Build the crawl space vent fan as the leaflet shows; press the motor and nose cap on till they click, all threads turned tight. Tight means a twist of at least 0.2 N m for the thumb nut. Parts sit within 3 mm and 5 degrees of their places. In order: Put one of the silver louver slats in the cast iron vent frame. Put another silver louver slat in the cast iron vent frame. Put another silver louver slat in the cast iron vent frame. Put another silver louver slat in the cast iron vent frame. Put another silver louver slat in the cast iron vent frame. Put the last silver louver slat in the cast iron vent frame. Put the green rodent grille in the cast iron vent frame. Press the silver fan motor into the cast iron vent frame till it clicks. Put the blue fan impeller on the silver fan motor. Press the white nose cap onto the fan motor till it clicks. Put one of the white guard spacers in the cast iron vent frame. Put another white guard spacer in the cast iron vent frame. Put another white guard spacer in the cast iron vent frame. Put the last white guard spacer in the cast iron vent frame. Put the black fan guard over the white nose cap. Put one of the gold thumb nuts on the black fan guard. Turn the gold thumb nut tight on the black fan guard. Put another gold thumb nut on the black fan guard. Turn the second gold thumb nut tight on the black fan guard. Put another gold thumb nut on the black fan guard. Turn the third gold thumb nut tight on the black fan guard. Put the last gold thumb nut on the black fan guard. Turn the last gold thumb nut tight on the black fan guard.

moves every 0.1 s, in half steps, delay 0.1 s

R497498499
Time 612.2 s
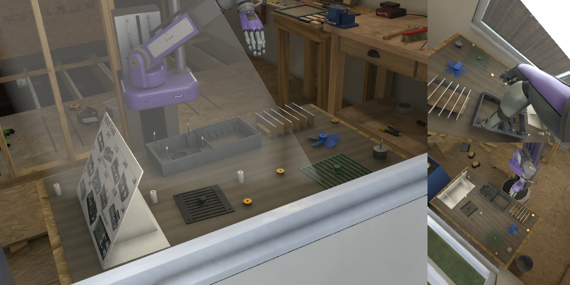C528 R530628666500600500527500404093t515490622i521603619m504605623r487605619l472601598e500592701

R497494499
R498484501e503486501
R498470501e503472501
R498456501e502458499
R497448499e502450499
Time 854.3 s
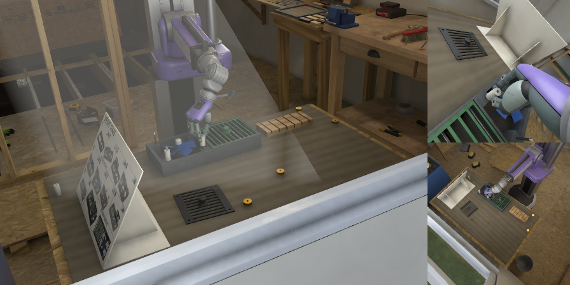C528 R475690611499600498430498429007t515535621i523562623m506554622r492529564l483531556e484638659

R500512500499500498500
hold
hold
hold
Rt501504499i499496499r500500499
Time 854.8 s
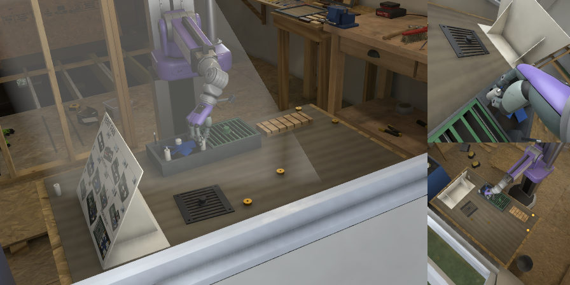C528 R475694611500600497430498429007t515535621i523562623m506554622r492529564l483531556e484640659

R498496501t500500499i500499500r500500499
Rt500499500i500501500m500501500r499500500
R498492501t500499500r499500500
R498466501t500499500i500501500m500502500r500500499
R498432501t500499500i500502500m500502500r500500499
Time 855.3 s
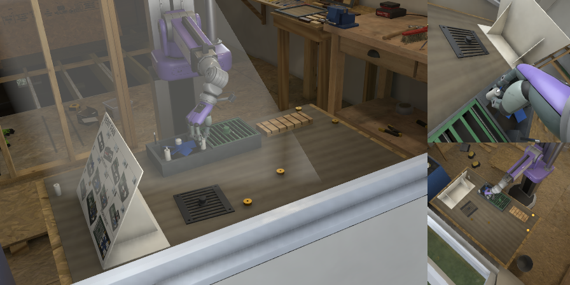C528 R475692611499600498430498429010t514534621i524564623m506555622r492529565l483531556e484640659

R498402501t500495500i500505500m500506500r500500501l500500501
R499382503t500493500i500509500m500512500r500500505l500500505
R498374501i500506500m500512501r499501510l500499507
R498372501i500503500l500501507
R498372501i500499500l500501505
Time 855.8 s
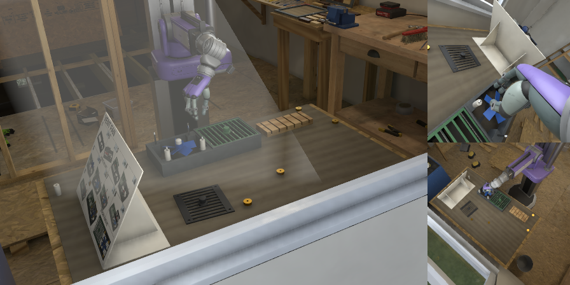C528 R475663611500600497430498429027t514527621i524572623m506567623r492529571l483530562e484619659

R493376499t501499501i500498500m500501500r500502504l500502507
R471400494i500498500r500502503l500502506
R443430488501498502500l500501502
R412462478501494502500r500500501l500501502
R387486472500494500500l500500502
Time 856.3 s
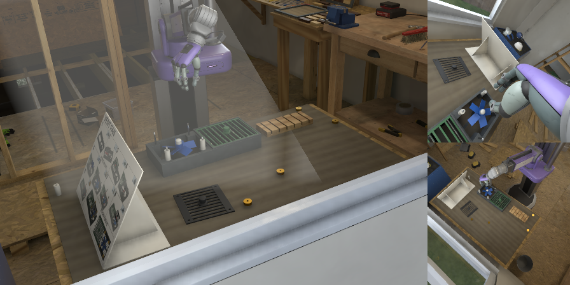C528 R467637609499600498431498428028t515526622i524569623m506569623r491532578l482532568e479596657

R374498469500494500500
R374500469500494500500
R373500470500494500500
R373500472500494500500
R375500471501496502500
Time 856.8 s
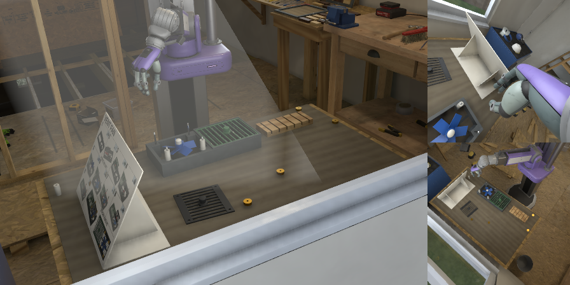C528 R434637601501600499436500424028t515526622i524569623m506569623r491531579l482532570e452594650

R376498469499496503500
R376498469498494501500
R373500470500494500500
R373500470501494502500
R377500470499494503500
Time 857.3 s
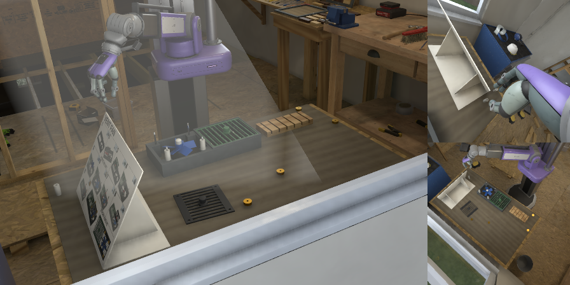C528 R400637592501600500440501420028t515526622i524569623m506569623r491531579l482532570e423593641

R382504472498496501500
R390516475500496500500
R425550483
R462588490499498503500
R488614497
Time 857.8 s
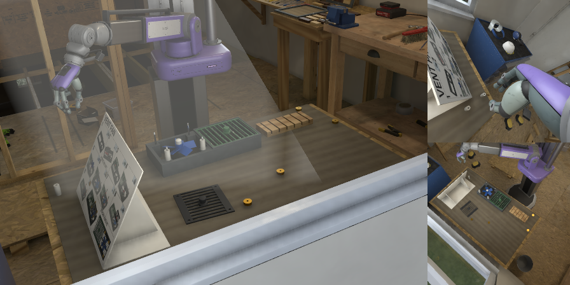C528 R374645586501600501443501418028t515526622i524569623m506569623r491531579l482532570e397596633

R498622501
R503626501
R503624501
R503614501
R501602502
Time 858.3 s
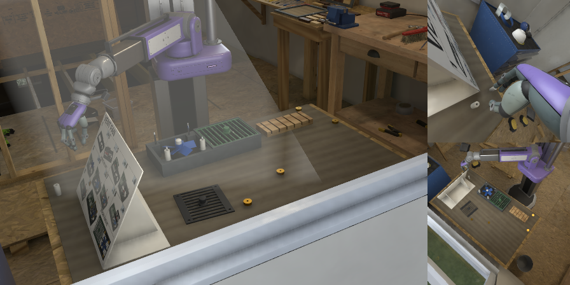C528 R373678585500600500443500418028t515526622i524569623m506569623r491531579l482532570e396624633

R501580502
R501560502
R501538502
R501520502
R501510502
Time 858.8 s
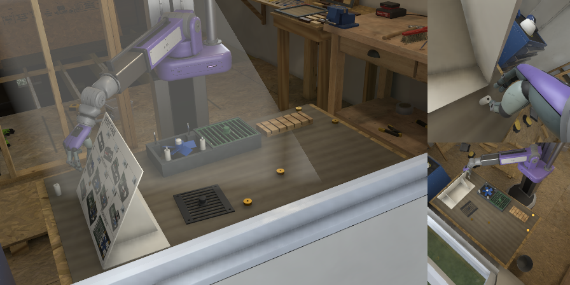C528 R373695585500600500443500418028t515526622i524569623m506569623r491531579l482532570e396642633

R501504502
hold
hold
R500498500
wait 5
R503500501
hold
hold
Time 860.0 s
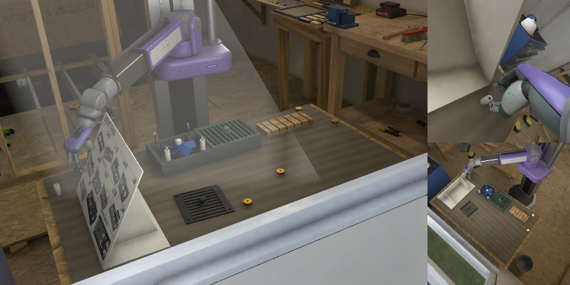C528 R373697585500600500443500418028t515526622i524569623m506569623r491531579l482532570e396643633

R501498502
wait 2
R501508502
R501516502
R499522503
R499524503
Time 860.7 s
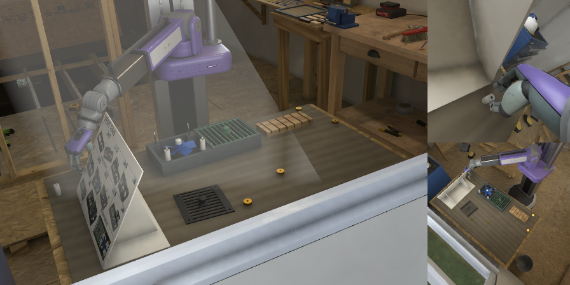C528 R373699585500600500443500418028t515526622i524569623m506569623r491531579l482532570e397645633

R502526504499500498500
R502526504
R499520503
R499514503
R501506502
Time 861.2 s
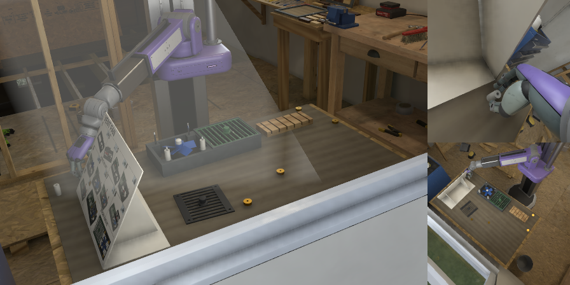C528 R373706586501600500443500418028t515526622i524569623m506569623r491531579l482532570e396651633

hold
hold
Rt500504500i500495500m500496500
Rt500506500i500493500m500495500
Ri500493499m500495500
Rt500505500i500493499m500494500
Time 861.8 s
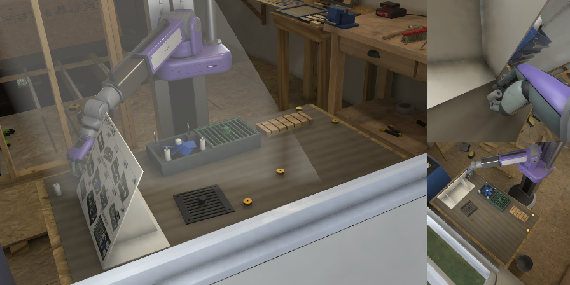C528 R374707586501600500443500418020t515530622i524564623m506565623r491531579l482532570e396651633

Rt500505500m500495500
Rt500505500m500494500
Rt500500499i500503501m500494500
Rt500505498i499499500m500497499
Rt501510496i499496499m500496497r500499496l501500497
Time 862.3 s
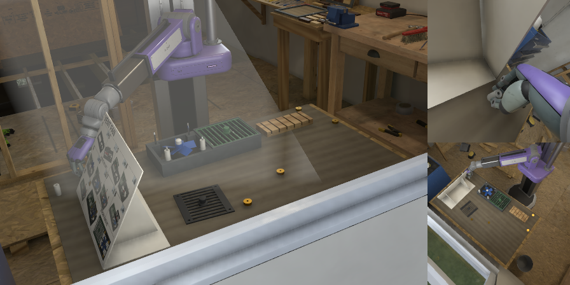C528 R374707586501600500443500418013t515532623i524561623m506559624r491531579l482532570e396651633

Rt501510497i499496499m500498498l501499496
Rt500507498r500499496
Rt500508497m499497498r500499496l501499496
Rt500509497i499495499m499495498r500499496l501499496
Rt501509497r500499496
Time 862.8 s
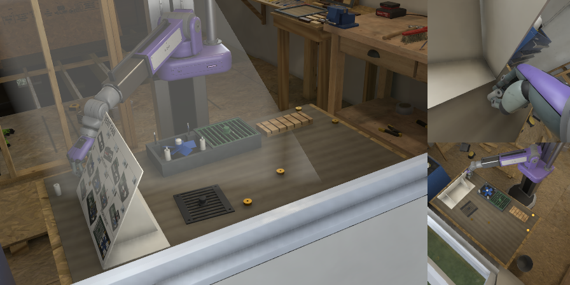C528 R374707586501600500443500418011t515534622i523561623m506560623r492530574l483531565e396651633

Rr500499496l501500496
R501486502r500499496
R501462502t501509497r500499496l501500497
R501430502r500499496l500500497
R498402501t501510497r500499496
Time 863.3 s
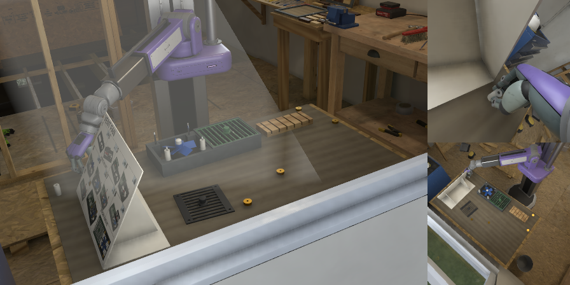C528 R374701586501600500443500418010t515534622i523561623m506559623r492529569l484530559e396648633

R498386501i499495499m500495498r500500496
R501382502t501511496i499494498
R507386505500502500500t501512495m500494497
R517400512500508500500t501513495i499493498m500493497r500501497
R537426527500518500500
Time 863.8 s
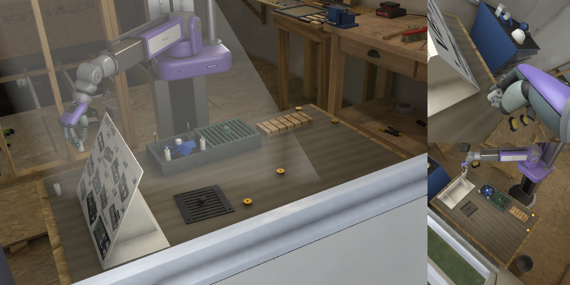C528 R374671586500600500442500419010t515535621i523561622m506559623r492528566l483531557e397624634

R566460544500534500500t501512496i499492498
R586484559500544500500
R596496565500550500500
R597500569500552500500
R599502568501552502500
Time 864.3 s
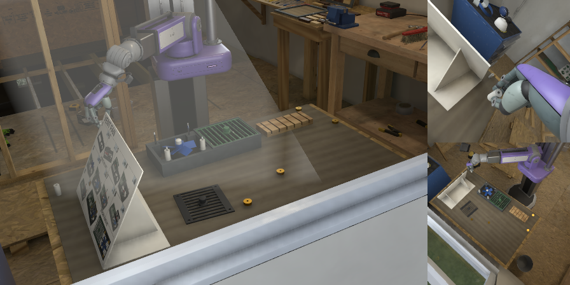C528 R394663600500600498417499444010t515534622i524560622m506559622r492529564l483531557e419615643

R599500568501552502500
R599500568500552500500
R596502567500550500500
R596504565502550499500
R580518555502542499500
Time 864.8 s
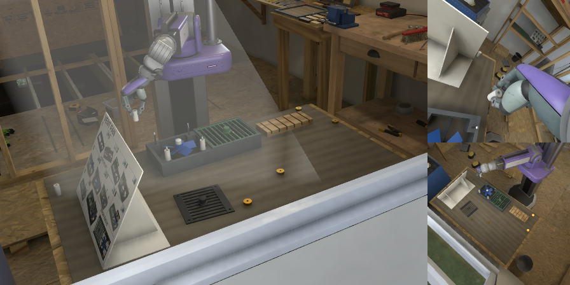C528 R420664618498600497401497489010t515534622i524560622m506558622r492529564l483531557e447616651

R555540536502528499500
R529554519504516498500
R511556508
R501546502502502499500
R498530501
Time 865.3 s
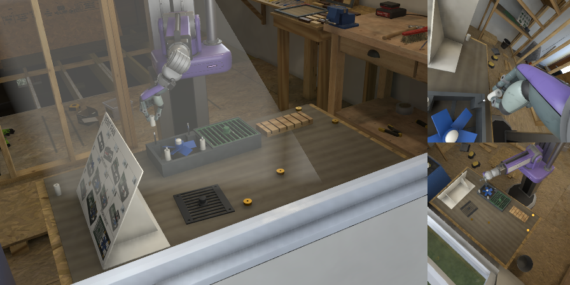C528 R431675626497600498400498508010t515534622i524560622m506558622r492529564l483531557e458624653

R500516500
R498508501
hold
R499500503
hold
hold
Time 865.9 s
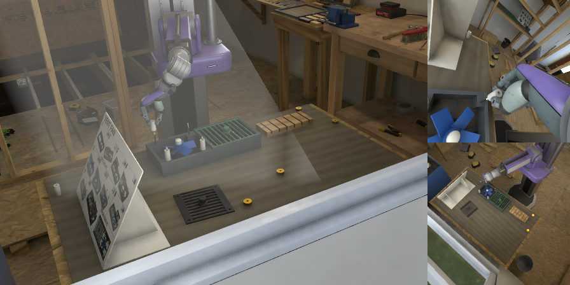C528 R431679626498600499400498508010t515534622i524560622m506558622r492529564l483531557e458628653

hold
hold
hold
R497500499
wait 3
R501502502
R500506500
R500508500
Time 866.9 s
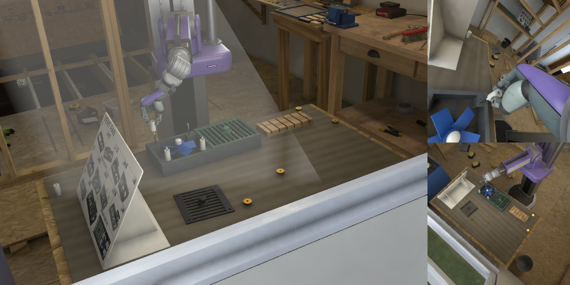C528 R431679625498600499400498508010t515534622i524560622m506558622r492529564l483531557e458629653

R500510500
R500510500
R500510500
R498508501
hold
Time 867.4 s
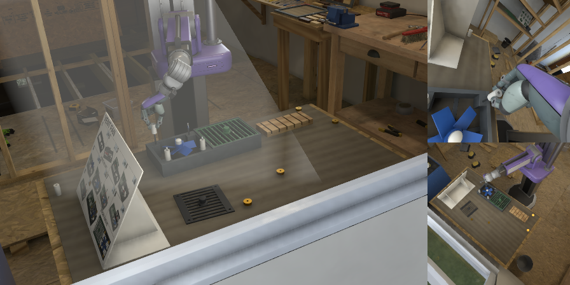C528 R431682625498600498400498508010t515534622i524560622m506558622r492529564l483531557e458631652

hold
hold
R501508502
R501518502
R498528501501500502500
